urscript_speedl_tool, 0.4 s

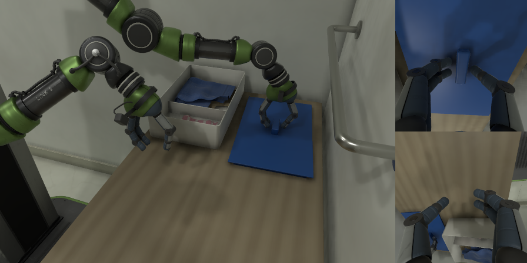R -109 442 565, 16 99 -5, -91 17 38, 46, tips 0 -32 145, 12 31 147, -12 31 146. L 250 537 791, 0 100 0, 96 0 -30, 34, tips 0 26 145, 12 -25 147, -12 -25 147. Base. Camera 574, 0 58 81, 100 1 0

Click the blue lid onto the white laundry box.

speedl(in_tool([0.001, -0.001, -0.001, 0.00, 0.00, 0.00]), a=5) # right
rq_move(161) # right
set_thumb([0.000, 0.000, 0.000]) # right
set_index([0.000, 0.000, 0.000]) # right
set_middle([0.000, 0.000, 0.000]) # right
speedl(in_tool([-0.004, -0.001, 0.002, 0.00, 0.00, 0.00]), a=5) # left
rq_move(181) # left
set_thumb([0.000, 0.000, 0.000]) # left
set_index([0.000, 0.000, 0.000]) # left
set_middle([0.000, 0.000, 0.000]) # left
set_base([0.000, 0.000, 0.000])
